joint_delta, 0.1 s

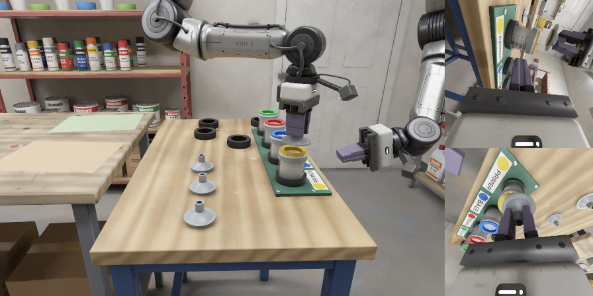R joints 9 24 -63 106 18 -89 11, 262 -72 1008, 0 0 -100, 80 -60 0, 17. L joints -2 22 -47 66 122 -52 -40, 236 54 932, 0 -97 -25, 0 -25 97, 0. Torso joints 708. Base. Camera 870 -251 1210, -93 2 -37, 2 100 0

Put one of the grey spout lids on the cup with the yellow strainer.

R483502490508484502511493 L500500500500500500500501 B500500500
